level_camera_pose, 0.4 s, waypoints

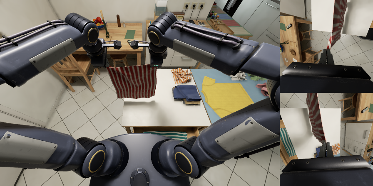R 66 350 415, 0 91 41, 0 -41 91, 2. L -169 351 414, 0 91 41, 0 41 -91, 2. Base. Head 0 56. Camera 1572, 0 83 56, 100 0 0
R517587354500591541500459591002 L458588353500591541500541409002 B500500500 E500500

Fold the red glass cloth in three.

R515586352500590543500457590000 L454586352500591542500542409000
